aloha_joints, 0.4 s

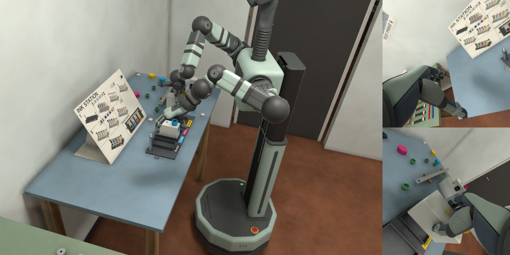R joints 130 -12 41 103 68 -45 104, 400 -121 969, 0 0 -100, -28 -96 0, 41, tips 13 12 104, 18 66 105, 4 66 105, -11 65 102. L joints 165 69 42 115 73 -6 -48, 453 359 1137, 0 0 -100, -100 0 0, 81, tips 13 10 103, 18 -89 104, 3 -89 105, -11 -90 102. Torso joints 759. Base. Camera 510 1336 1864, -11 -80 -59, -99 8 7
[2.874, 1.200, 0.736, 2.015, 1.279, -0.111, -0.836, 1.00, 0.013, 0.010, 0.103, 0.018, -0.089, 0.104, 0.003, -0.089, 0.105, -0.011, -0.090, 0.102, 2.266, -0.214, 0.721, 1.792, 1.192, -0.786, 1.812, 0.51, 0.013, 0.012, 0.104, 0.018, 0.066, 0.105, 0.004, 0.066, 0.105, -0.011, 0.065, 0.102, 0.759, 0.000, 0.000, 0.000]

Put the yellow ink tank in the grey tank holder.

[2.876, 1.201, 0.736, 2.016, 1.281, -0.111, -0.836, 1.00, 0.013, 0.010, 0.103, 0.018, -0.089, 0.104, 0.003, -0.089, 0.105, -0.011, -0.090, 0.102, 2.162, -0.219, 0.704, 1.772, 1.173, -0.704, 1.864, 0.32, 0.013, 0.032, 0.100, 0.018, 0.054, 0.103, 0.003, 0.060, 0.103, -0.011, 0.062, 0.101, 0.758, 0.000, 0.000, 0.000]
